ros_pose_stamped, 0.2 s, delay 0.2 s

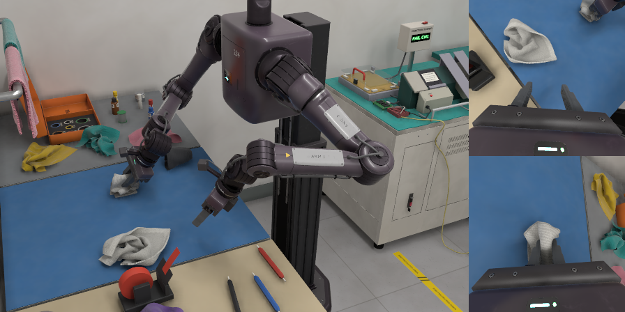R 475 -118 821, 48 -42 -77, 3 -87 49, 16. L 343 250 891, 40 -40 -82, -71 -71 0, 59. Base. Camera 734 1334 1744, -36 -79 -50, -91 41 -1
right_pose: {position: {x: 0.4748, y: -0.1184, z: 0.8214}, orientation: {x: 0.937, y: 0.078, z: 0.238, w: 0.244}}
right_gripper: {position: 0.0165}
left_pose: {position: {x: 0.3432, y: 0.2501, z: 0.8909}, orientation: {x: 0.882, y: -0.364, z: 0.276, w: 0.114}}
left_gripper: {position: 0.0589}
base: {forward: 0.0000, left: 0.0000, turn_left: 0.000}

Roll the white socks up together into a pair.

right_pose: {position: {x: 0.4203, y: -0.1927, z: 0.8209}, orientation: {x: 0.937, y: 0.067, z: 0.235, w: 0.251}}
right_gripper: {position: 0.0145}
left_pose: {position: {x: 0.3432, y: 0.2497, z: 0.8910}, orientation: {x: 0.882, y: -0.364, z: 0.276, w: 0.114}}
